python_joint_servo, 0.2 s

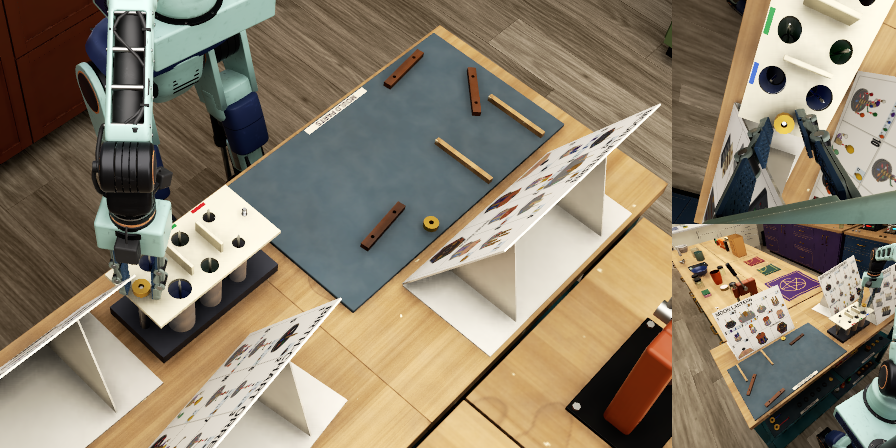R joints 45 45 9 69 -7 67 -170, 501 -389 143, 0 0 -100, 71 70 0, 36. Torso joints 406. Base. Camera 1296 -801 1539, -41 42 -81, 62 78 9
arm.servo_j([0.783, 0.785, 0.162, 1.207, -0.123, 1.161, -2.964])
arm.gripper.move(0.036)
torso.move(0.406)
base.move(0.000, 0.000, 0.000)

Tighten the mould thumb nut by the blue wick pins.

arm.servo_j([0.782, 0.785, 0.160, 1.207, -0.122, 1.161, -2.959])
arm.gripper.move(0.020)
